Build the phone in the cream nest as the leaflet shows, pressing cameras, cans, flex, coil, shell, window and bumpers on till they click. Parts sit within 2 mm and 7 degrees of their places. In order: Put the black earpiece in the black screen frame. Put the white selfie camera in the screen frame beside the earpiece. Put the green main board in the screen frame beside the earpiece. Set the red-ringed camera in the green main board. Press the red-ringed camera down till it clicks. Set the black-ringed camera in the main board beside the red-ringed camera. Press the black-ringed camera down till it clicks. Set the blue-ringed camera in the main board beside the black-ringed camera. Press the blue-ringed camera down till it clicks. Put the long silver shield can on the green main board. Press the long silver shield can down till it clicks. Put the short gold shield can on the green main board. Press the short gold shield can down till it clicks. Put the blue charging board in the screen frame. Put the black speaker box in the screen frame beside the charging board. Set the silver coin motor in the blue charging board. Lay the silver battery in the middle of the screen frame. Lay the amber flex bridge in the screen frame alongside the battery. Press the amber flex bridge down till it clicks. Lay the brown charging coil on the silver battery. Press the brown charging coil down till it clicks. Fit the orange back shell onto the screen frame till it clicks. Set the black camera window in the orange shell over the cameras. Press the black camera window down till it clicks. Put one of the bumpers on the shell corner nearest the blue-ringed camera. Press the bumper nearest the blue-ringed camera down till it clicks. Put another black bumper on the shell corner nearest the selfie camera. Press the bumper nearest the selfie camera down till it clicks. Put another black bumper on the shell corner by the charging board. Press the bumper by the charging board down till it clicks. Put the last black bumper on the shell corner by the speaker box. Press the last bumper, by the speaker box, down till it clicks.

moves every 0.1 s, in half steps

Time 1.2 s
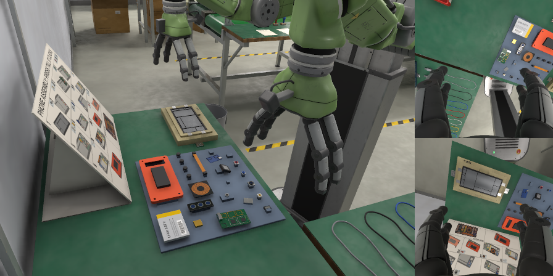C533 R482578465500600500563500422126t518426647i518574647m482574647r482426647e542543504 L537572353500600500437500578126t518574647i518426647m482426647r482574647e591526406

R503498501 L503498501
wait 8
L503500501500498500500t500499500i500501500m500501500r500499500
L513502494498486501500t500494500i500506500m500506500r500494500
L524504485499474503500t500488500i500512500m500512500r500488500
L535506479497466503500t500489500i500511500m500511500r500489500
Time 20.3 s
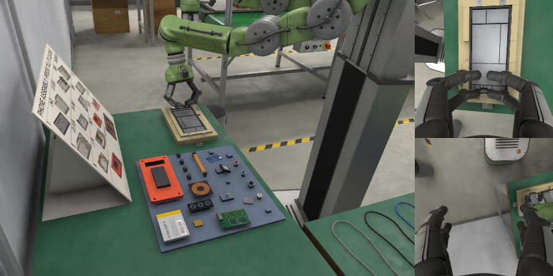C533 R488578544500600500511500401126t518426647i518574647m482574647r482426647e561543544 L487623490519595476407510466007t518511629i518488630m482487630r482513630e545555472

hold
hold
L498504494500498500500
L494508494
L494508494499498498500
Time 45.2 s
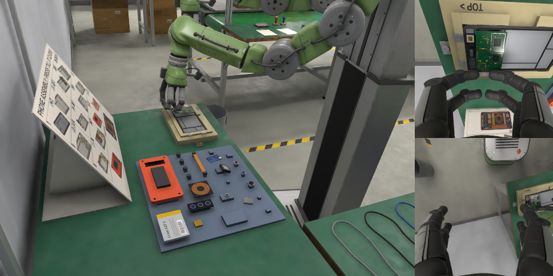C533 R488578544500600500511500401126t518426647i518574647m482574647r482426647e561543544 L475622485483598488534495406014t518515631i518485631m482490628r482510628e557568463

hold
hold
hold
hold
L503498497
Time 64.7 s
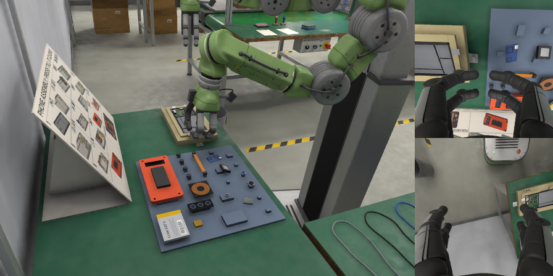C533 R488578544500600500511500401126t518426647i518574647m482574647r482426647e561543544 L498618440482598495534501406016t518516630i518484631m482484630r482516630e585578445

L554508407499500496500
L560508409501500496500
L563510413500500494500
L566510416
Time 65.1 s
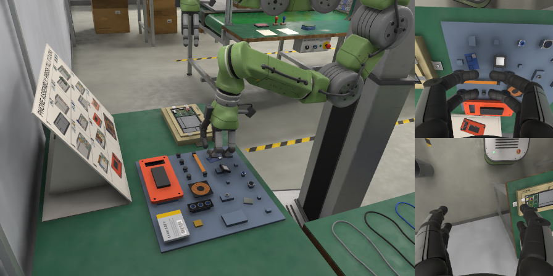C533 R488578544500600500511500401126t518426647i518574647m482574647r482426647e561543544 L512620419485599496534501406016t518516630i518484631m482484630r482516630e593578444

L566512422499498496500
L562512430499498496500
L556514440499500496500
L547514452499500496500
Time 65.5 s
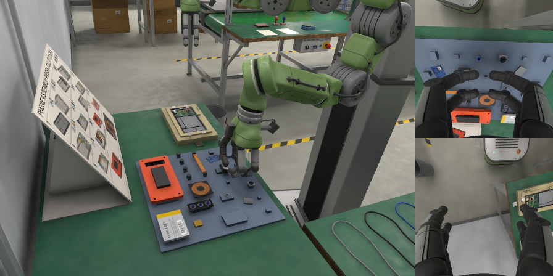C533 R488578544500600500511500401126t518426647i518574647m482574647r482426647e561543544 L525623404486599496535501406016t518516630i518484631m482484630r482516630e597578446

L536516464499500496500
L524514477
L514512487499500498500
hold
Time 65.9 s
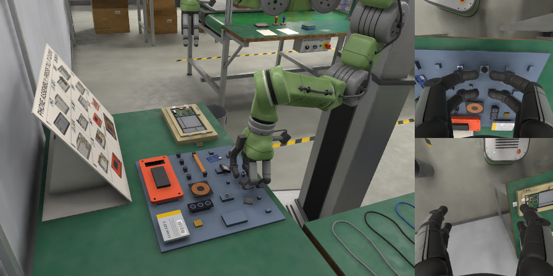C533 R488578544500600500511500401126t518426647i518574647m482574647r482426647e560543544 L530626399488599496535501406016t518516630i518484631m482484630r482516630e598578446

hold
hold
hold
hold
L501498502
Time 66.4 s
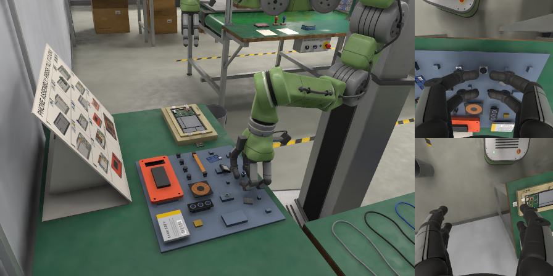C533 R488578544500600500511500401126t518426647i518574647m482574647r482426647e561543544 L530626398488599496535500406016t518516630i518484631m482484630r482516630e598578446

hold
hold
hold
L503504501
L503510501
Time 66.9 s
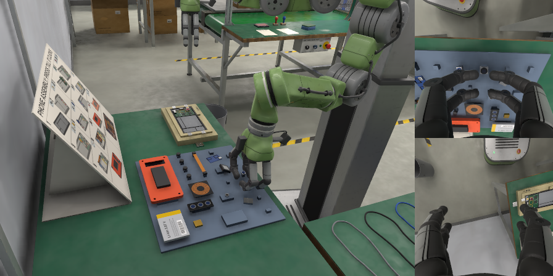C533 R488578544500600500511500401126t518426647i518574647m482574647r482426647e561543544 L530627399488599496535500406016t518516630i518484631m482484630r482516630e598578446

L503512501
L503508501
L501506502
hold
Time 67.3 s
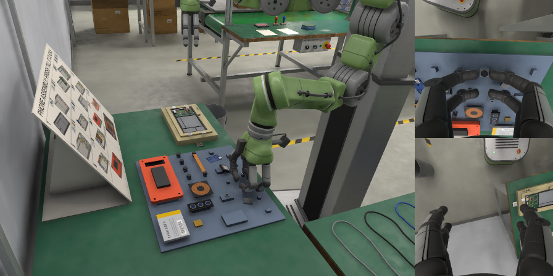C533 R488578544500600500511500401126t518426647i518574647m482574647r482426647e561543544 L530629399488599496535500406016t518516630i518484631m482484630r482516630e599579447

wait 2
Lt500496500i500505500m500505500r500495500
hold
Lt500496500i500505500
Lt500500499i500502498m500501499r500499499
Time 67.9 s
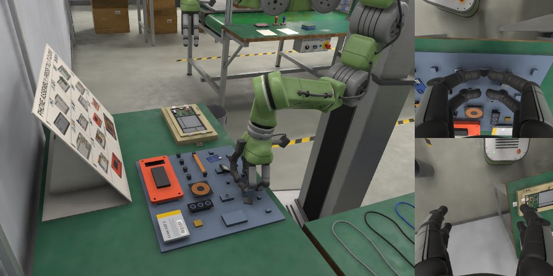C533 R488578544500600500511500401126t518426647i518574647m482574647r482426647e561543544 L530629399488599496535500406009t518513631i518487631m482489630r482511630e599579447

Li500503498m500501499r500499499
Lt500498499i500504498m500502499r500498499
L502500499i500503499
hold
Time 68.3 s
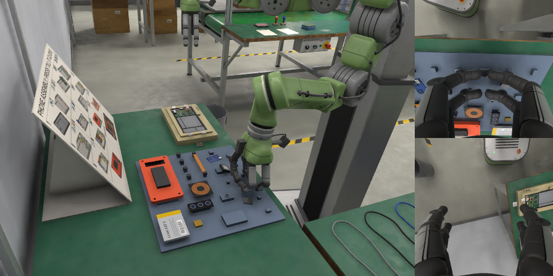C533 R488578544500600500511500401126t518426647i518574647m482574647r482426647e561543544 L530629399488599496535500406009t518513630i518488631m482490629r482510629e599579447

hold
L501488502
L496478508
L480470522
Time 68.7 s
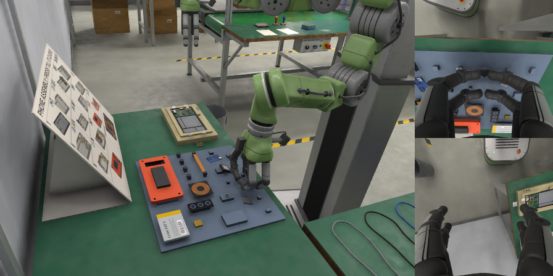C533 R488578544500600500511500401126t518426647i518574647m482574647r482426647e560543544 L530627399488599496535500406009t518513631i518488631m482491629r482509629e598578446

L464472538
L448474556
L438478570
L433482581
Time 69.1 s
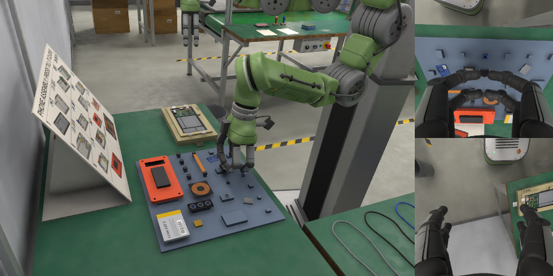C533 R488578544500600500511500401126t518426647i518574647m482574647r482426647e561543544 L519622410489599495535500406009t518513631i518488631m482491629r482509629e594578444

L432484585
L435488588
L438490589
L441492592
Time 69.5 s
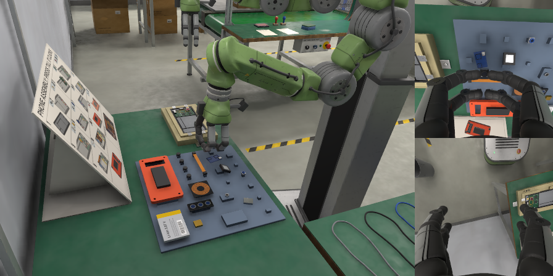C533 R488578544500600500511500401126t518426647i518574647m482574647r482426647e561543544 L505619428489599495535499406009t518513631i518488631m482491629r482509629e586577444

L444492596
L449494598
L455496601
L459498601
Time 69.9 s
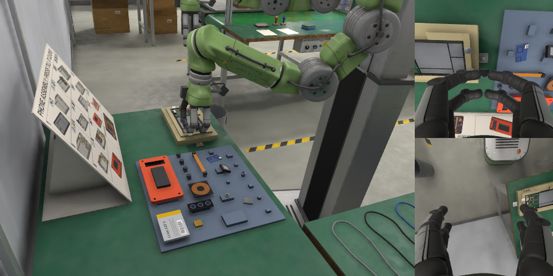C533 R488578544500600500511500401126t518426647i518574647m482574647r482426647e561543544 L494618448489599495535499406009t518513631i518488631m482491629r482509629e576576447

L462498604
L467502605
L470504603
L475508598
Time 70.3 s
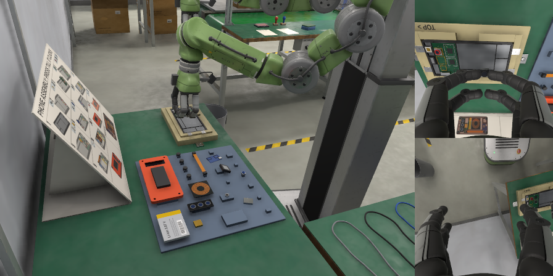C533 R488578544500600500511500401126t518426647i518574647m482574647r482426647e561543544 L486619469489599495535499406009t518513631i518488631m482491629r482509629e567573454

L478510590
L483514574
L488516557
L494518536
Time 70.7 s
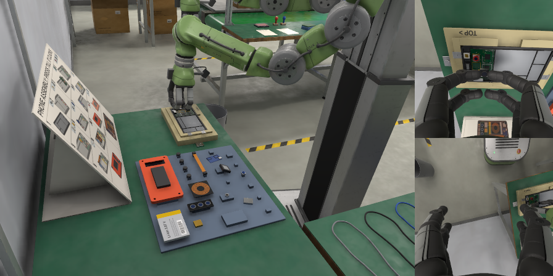C533 R488578544500600500511500401126t518426647i518574647m482574647r482426647e561543544 L482621484489599495535499406009t518513631i518488631m482491629r482509629e561571461

L498518518
hold
L502504499
hold
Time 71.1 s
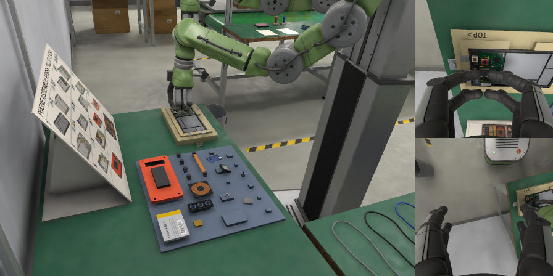C533 R488578544500600500511500401126t518426647i518574647m482574647r482426647e561543544 L482624488489599496535500406009t518513631i518488631m482491629r482509629e560571462

hold
L502498499
hold
L502500499499502498500
L500502500497502497500
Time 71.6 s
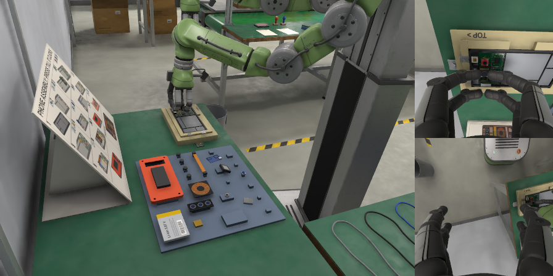C533 R488578544500600500511500401126t518426647i518574647m482574647r482426647e561543544 L482625488489599495534499406009t518513631i518488631m482491629r482509629e560571462

L500504500497502497500
L502504499
L501504497
hold
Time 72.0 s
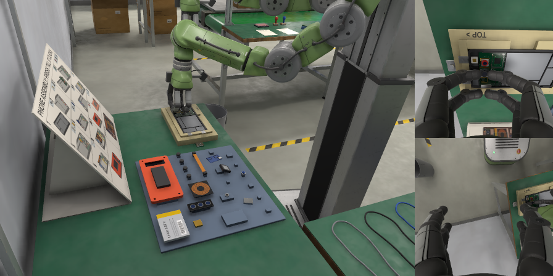C533 R488578544500600500511500401126t518426647i518574647m482574647r482426647e561543544 L481626488490599494533498406009t518513631i518488631m482491629r482509629e559570462

hold
hold
Lt500499499i500501499
Lt500500499i500501500
Lt500501500i500499500m500499500r500501500
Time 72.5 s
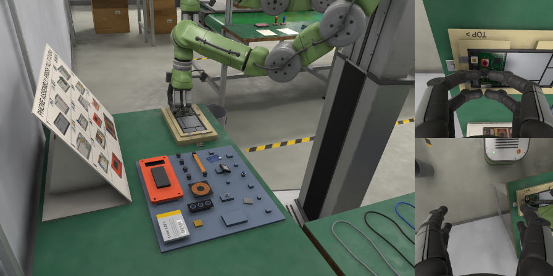C533 R488578544500600500511500401126t518426647i518574647m482574647r482426647e561543544 L481626488490599494533498406009t518513630i518488631m482491629r482509629e559570462

Lt500502500i500498500m500498500r500502500
Lt500502500i500497500m500496500r500504500
Lm500496501r500504501
hold
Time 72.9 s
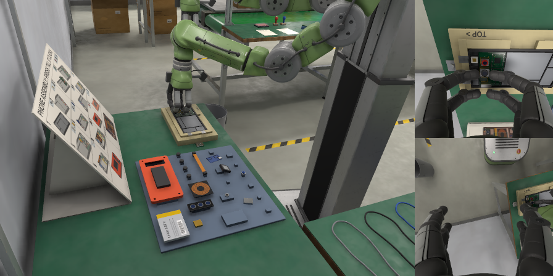C533 R488578544500600500511500401126t518426647i518574647m482574647r482426647e561543544 L481626488490599494533498406014t518515631i518486631m482487629r482512629e559570462

Lm500498501r500502501
L506496500
L511490502501500497500
L521488505504500492500
L535492509508498487500
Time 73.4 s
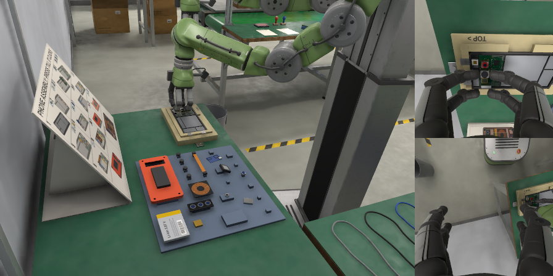C533 R488578544500600500511500401126t518426647i518574647m482574647r482426647e561543544 L483624489492600496533498406015t518515630i518485631m482486630r482514630e559570462

L539498510508498487500r500501500
L532502508507498489500
L521502505504500492500
hold
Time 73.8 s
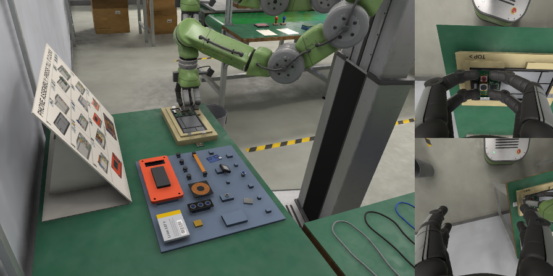C533 R488578544500600500511500401126t518426647i518574647m482574647r482426647e561543544 L490624491500600500534500406015t518516630i518485631m482486630r482515630e561571462

hold
hold
L502500499t500495500i500505499m500504500r500495500
L502502499
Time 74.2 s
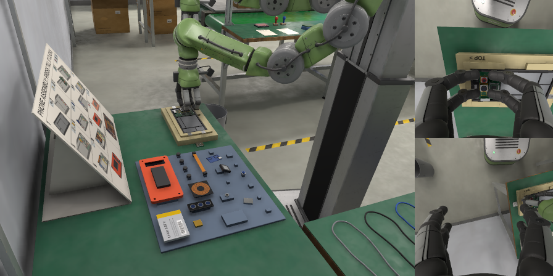C533 R488578544500600500511500401126t518426647i518574647m482574647r482426647e561543544 L490625491501600500534500406010t518513630i518487631m482487630r482513630e561570462

Lt500495500i500505500m500505500
L501502497t500496500i500505500m500505500r500495500
L501502497500498500500t500497500i500505500m500505500r500495500
L502504499t500497500i500505500m500505500r500495500
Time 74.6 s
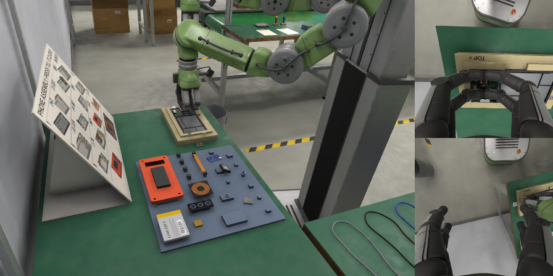C533 R488578544500600500511500401126t518426647i518574647m482574647r482426647e561543544 L490625491501600500535500406000t518508631i518493631m482493631r482507631e560571462

L504506499t500496500r500496500
L506512498t500499499i500502499m500502499r500498499
L509520497t500498499i500504498m500504498r500496498
L509526497t500498498
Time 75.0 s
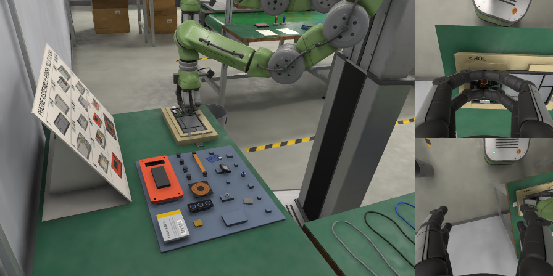C533 R489578544500600500511500401126t518426647i518574647m482574647r482426647e561543544 L490626491499600500535500406000t518507631i518494631m482494629r482506629e561571462

L511526494i500504498
L511524494r500496500
L511524494
L509522495
L508508497
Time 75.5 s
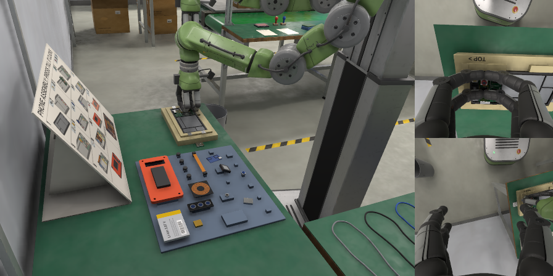C533 R489578544500600500511500401126t518426647i518574647m482574647r482426647e560543544 L490627491499600500535501406000t518507630i518494631m482494628r482506628e561571461

L504494499
L502484499
L502478499t500499499i500503498
L502474499
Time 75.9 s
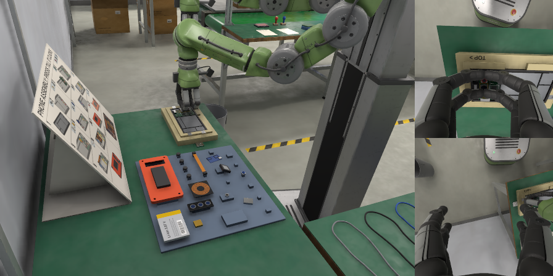C533 R488579544500600500511500401126t518426647i518574647m482574647r482426647e561543544 L490625491501600500535500406000t518507630i518494631m482494630r482506630e561571462

L504476499m500503498r500497498
L502484499
hold
hold
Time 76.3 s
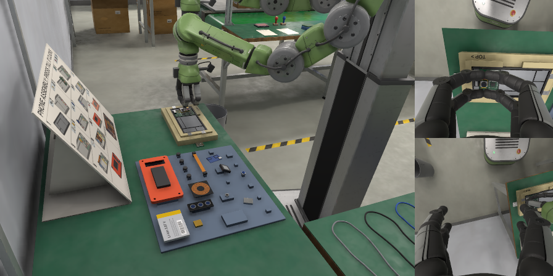C533 R488578544500600500511500401126t518426647i518574647m482574647r482426647e561543544 L490621491501600500535500406000t518507630i518495630m482494630r482506630e560570462

hold
hold
L503498497
Lr500498499
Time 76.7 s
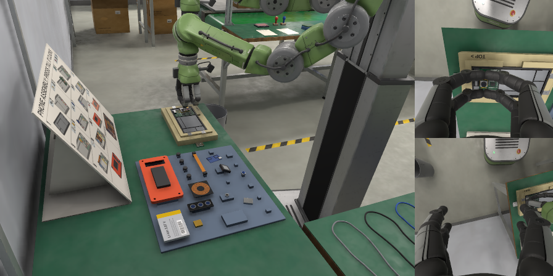C533 R488578544500600500511500401126t518426647i518574647m482574647r482426647e561543544 L490621491501600500535500406000t518507630i518495630m482494630r482506630e560570462

Lm500502499
Lt500499499i500502498
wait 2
L505492490t500500499i500501499m500501499r500499499
L507484477t500503500i500497500m500497499r500503499
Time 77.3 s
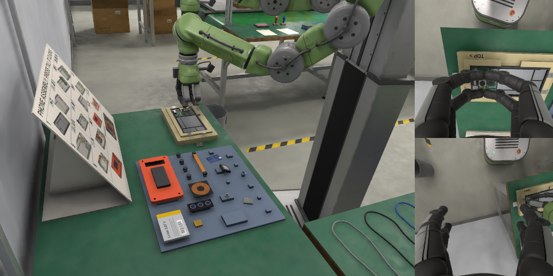C533 R488578544500600500511500401126t518426647i518574647m482574647r482426647e561543544 L490620490501600500535500406000t518508630i518494630m482493630r482507630e560570462

L511482458499500503500t500505501i500493501m500493500r500507500
L515486440t500506501i500492501m500492501r500508501
L519492421499500504500r500505501
L523494407499500504500t500501500m500498500
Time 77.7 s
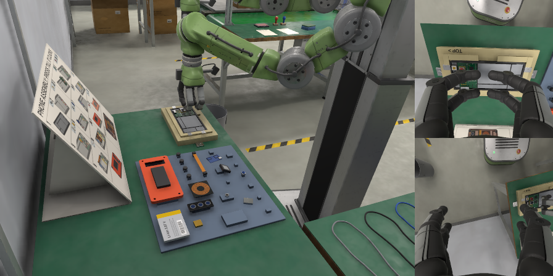C533 R488578544500600500511500401126t518426647i518574647m482574647r482426647e561543544 L493618476498600500535501406012t518514631i518487631m482486631r482514631e566572456

L527498400497502503500i500499500
L528500399497500503500
L533502400497500503500
L537504400497500503500i500501500m500501500r500499500
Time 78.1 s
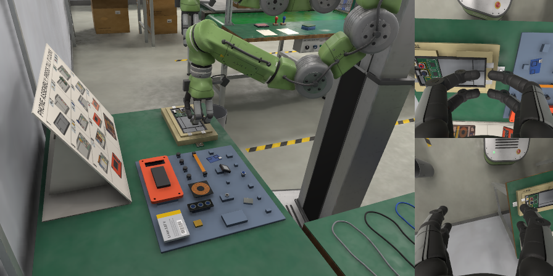C533 R488578544500600500511500401126t518426647i518574647m482574647r482426647e561543544 L499618455495600499534501406011t518513631i518486631m482486630r482514631e575575449

L540504401497500503500
L542506403497500503500
L547508403497500503500
L550510406497500503500
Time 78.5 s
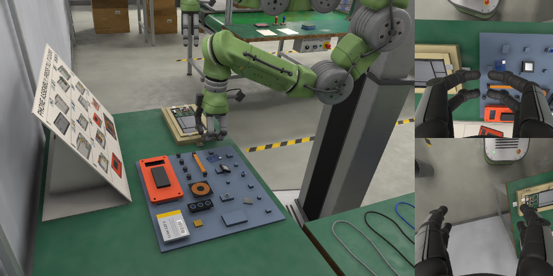C533 R488578544500600500511500401126t518426647i518574647m482574647r482426647e561543544 L508619435492600498534501406011t518513631i518487631m482487630r482513631e586577445

L556512411497500503500
L556512413497500503500
L555514420497500503500
L550514430497500503500
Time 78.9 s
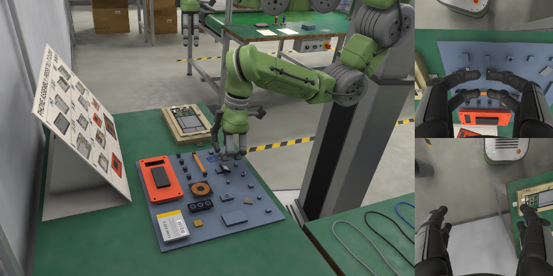C533 R488578544500600500511500401126t518426647i518574647m482574647r482426647e561543544 L520622418490599497534501406011t518513631i518487631m482487630r482513631e595578445

L544516442
L535518456
L526518470498500501500
L517516481
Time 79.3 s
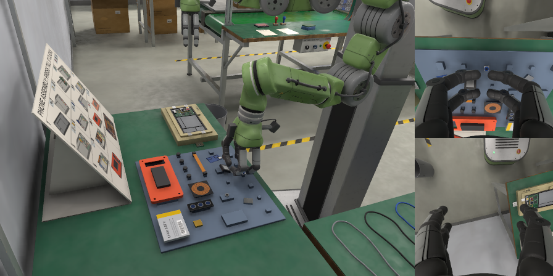C533 R488578544500600500511500401126t518426647i518574647m482574647r482426647e560543544 L526626410488599497534501406011t518513631i518487631m482487630r482513631e600578447

L507508491
L503502497498500501500
hold
hold
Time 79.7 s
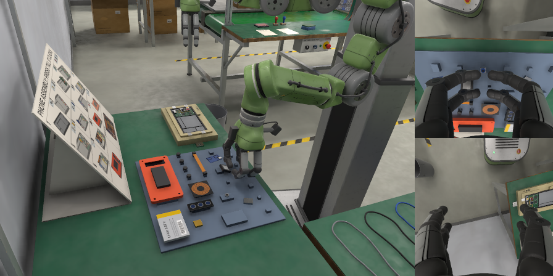C533 R488578544500600500511500401126t518426647i518574647m482574647r482426647e560543544 L526626409488599496534500406011t518513631i518487631m482487630r482513631e600579447

hold
hold
L501500502
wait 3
L503504501
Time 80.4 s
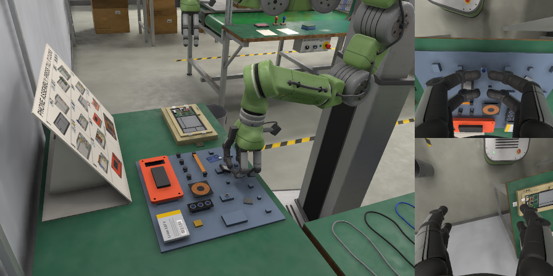C533 R488578544500600500511500401126t518426647i518574647m482574647r482426647e561543544 L526626409488599496534500406011t518513631i518487631m482487630r482513631e600579447

L503510501500498500500
L503510501
L502508499
L502506499
